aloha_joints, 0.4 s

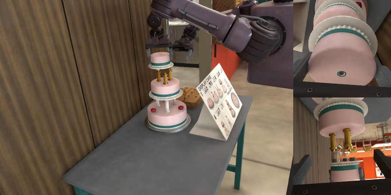R joints 98 45 -111 66 -41 66 43, 606 -168 341, -7 86 -50, -100 -8 0, 110. L joints 117 14 -111 74 -67 30 90, 591 11 383, 11 -23 -97, 90 43 0, 100. Torso joints 836. Base. Camera -124 955 696, 61 -68 -40, -77 -63 -10
[2.050, 0.240, -1.945, 1.288, -1.170, 0.528, 1.575, 0.90, 1.713, 0.777, -1.939, 1.143, -0.720, 1.152, 0.745, 1.00, 0.836, 0.000, 0.000, 0.000]

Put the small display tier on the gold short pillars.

[2.021, 0.171, -1.930, 1.236, -1.161, 0.514, 1.600, 0.78, 1.712, 0.780, -1.936, 1.150, -0.720, 1.147, 0.746, 1.00, 0.836, 0.000, 0.000, 0.000]
